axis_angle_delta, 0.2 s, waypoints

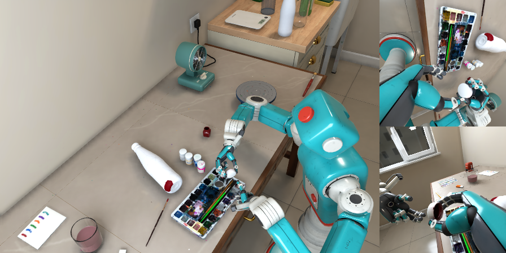R 359 -48 171, -13 93 -34, 99 14 1, 24, tips 10 13 82, 16 48 83, 4 47 83, -6 28 38, -15 27 34. L 352 15 168, 15 -99 1, 0 1 100, 44, tips 10 -4 82, 15 -58 83, 4 -58 82, -6 -26 44, -14 -26 39. Camera 547 554 966, -9 -72 -69, -98 19 -7

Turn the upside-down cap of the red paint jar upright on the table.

right position: 0.0 0.0 0.0; gripper: 0.9; thumb: 0.0 0.9 -0.2; index: -0.1 -0.5 -0.1; middle: 0.0 -0.4 -0.1; ring: 0.0 0.0 0.1; little: 0.1 0.0 0.1
left position: 0.1 -2.2 0.2; rotation: -0.97 -0.11 0.21 3.5; gripper: 4.4; thumb: 0.0 0.0 0.0; index: 0.0 0.0 0.0; middle: 0.0 0.0 0.0; ring: 0.0 0.0 0.0; little: 0.0 -0.1 0.0
